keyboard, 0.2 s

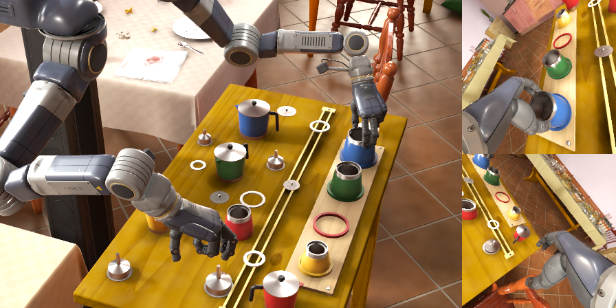R -56 937 984, 0 100 0, 99 0 14, 73, tips 15 2 125, 24 91 125, 6 91 125, -10 40 66, -22 39 59. L 345 1075 1576, 2 100 1, -26 0 97, 63, tips 15 -8 124, 24 -86 125, 6 -86 125, -10 -42 56, -22 -42 51. Base. Camera 1159, 0 59 81, 100 0 0

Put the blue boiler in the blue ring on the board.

L> z3 thumb -2 35 6 index 2 -21 2 middle 0 -18 3
